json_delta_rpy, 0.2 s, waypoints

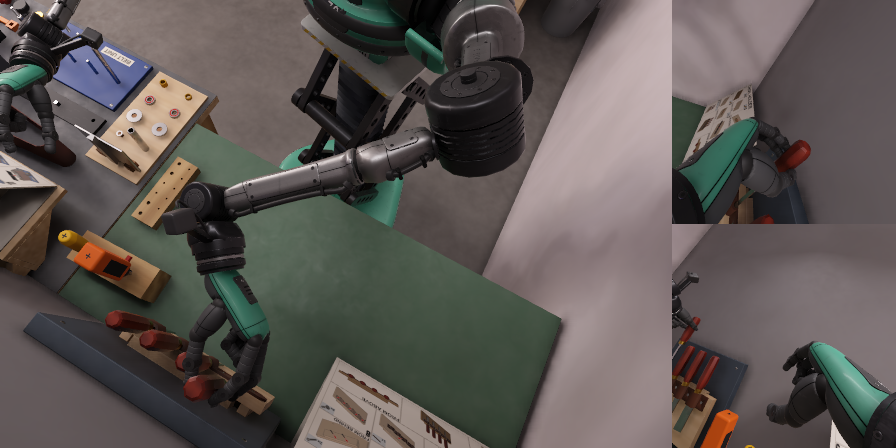R 640 -141 1167, 50 73 -45, 45 23 87, 37, tips 15 12 124, 15 82 125, 6 44 74, -10 40 66, -21 39 60. L 659 337 1218, 92 29 -27, 31 -95 2, 22, tips 14 -27 124, 23 -64 125, 6 -65 125, -10 -43 56, -22 -42 51. Base. Camera 545 414 1732, -26 -21 -94, -70 71 4

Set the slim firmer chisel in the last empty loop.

{"right": {"position": {"x": -0.1, "y": -0.1, "z": 0.0}, "thumb": {"thumb_x": 0.0, "thumb_y": -0.1, "thumb_z": 0.1}, "index": {"index_x": 0.0, "index_y": 0.1, "index_z": 0.0}, "middle": {"middle_x": -0.3, "middle_y": 0.0, "middle_z": -0.5}, "ring": {"ring_x": -0.1, "ring_y": 0.1, "ring_z": 0.0}, "little": {"little_x": 0.2, "little_y": 0.0, "little_z": 0.0}}, "left": {"position": {"x": -0.6, "y": 0.5, "z": -2.9}, "grip": 0.07, "thumb": {"thumb_x": 1.8, "thumb_y": -16.9, "thumb_z": -4.7}, "index": {"index_x": -0.3, "index_y": 8.1, "index_z": -2.2}, "middle": {"middle_x": -0.1, "middle_y": 7.1, "middle_z": -2.8}, "ring": {"ring_x": -0.4, "ring_y": 0.5, "ring_z": -0.2}, "little": {"little_x": 0.5, "little_y": 0.4, "little_z": 0.3}}}
